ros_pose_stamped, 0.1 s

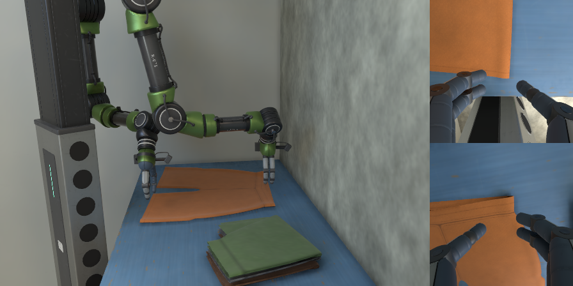R 490 -341 910, 0 0 -100, -63 -77 0, 42, tips 0 -30 146, 12 29 147, -12 29 147. L 88 -169 910, 0 0 -100, -64 -77 0, 42, tips 0 30 145, 12 -29 146, -12 -29 146. Base. Camera -546 -1357 1408, 60 76 -24, 78 -62 -3
right_pose: {position: {x: 0.4898, y: -0.3406, z: 0.9103}, orientation: {x: 0.942, y: -0.336, z: 0.001, w: 0.001}}
right_gripper: {position: 0.0417}
right_thumb: {thumb_x: 0.0000, thumb_y: -0.0301, thumb_z: 0.1457}
right_index: {index_x: 0.0115, index_y: 0.0287, index_z: 0.1467}
right_middle: {middle_x: -0.0115, middle_y: 0.0287, middle_z: 0.1467}
left_pose: {position: {x: 0.0880, y: -0.1694, z: 0.9101}, orientation: {x: -0.941, y: 0.338, z: 0.000, w: 0.001}}
left_gripper: {position: 0.0418}
left_thumb: {thumb_x: 0.0000, thumb_y: 0.0300, thumb_z: 0.1452}
left_index: {index_x: 0.0115, index_y: -0.0288, index_z: 0.1461}
left_middle: {middle_x: -0.0115, middle_y: -0.0288, middle_z: 0.1461}
base: {forward: 0.0000, left: 0.0000, turn_left: 0.000}

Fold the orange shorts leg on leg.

right_pose: {position: {x: 0.4898, y: -0.3405, z: 0.8863}, orientation: {x: 0.942, y: -0.336, z: 0.001, w: 0.001}}
right_gripper: {position: 0.0421}
right_thumb: {thumb_x: 0.0000, thumb_y: -0.0304, thumb_z: 0.1458}
right_index: {index_x: 0.0115, index_y: 0.0291, index_z: 0.1468}
right_middle: {middle_x: -0.0115, middle_y: 0.0291, middle_z: 0.1468}
left_pose: {position: {x: 0.0880, y: -0.1693, z: 0.8857}, orientation: {x: -0.941, y: 0.338, z: 0.000, w: 0.000}}
left_thumb: {thumb_x: 0.0000, thumb_y: 0.0303, thumb_z: 0.1452}
left_index: {index_x: 0.0115, index_y: -0.0292, index_z: 0.1461}
left_middle: {middle_x: -0.0115, middle_y: -0.0292, middle_z: 0.1461}
base: {forward: 0.0001, left: -0.0001, turn_left: 0.000}
